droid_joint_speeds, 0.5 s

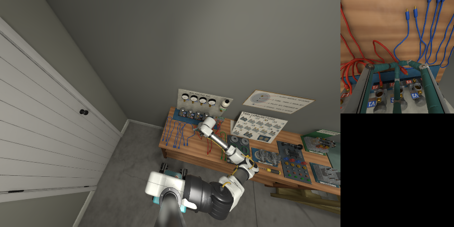R joints 45 45 -64 117 53 -84 6, 536 -136 112, 18 15 -97, 52 83 23, 1, tips 0 -4 199, 9 5 200, -5 2 200. Torso joints 535. Base. Camera 40 8 1184, 49 13 -86, 25 -97 0

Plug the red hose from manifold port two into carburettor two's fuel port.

[-0.09, -0.23, 0.09, -0.43, -0.16, 0.18, 0.46, 0.78, 0.000, 0.000, 0.000, 0.000, 0.000, 0.000, 0.000, 0.000, 0.000, 0.000, 0.000, 0.000, 0.000]
